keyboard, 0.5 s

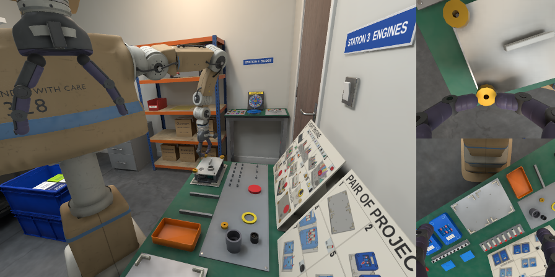R -228 59 319, 0 100 0, 75 0 66, 126, tips 0 -74 146, 0 74 147. L -45 439 942, 0 100 0, -54 0 -84, 18, tips 0 18 130, 0 -16 131. Base. Camera 1287, -2 34 94, 100 7 0

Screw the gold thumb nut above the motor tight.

L> a1 q27 z6 thumb 0 13 4 index 0 -18 8
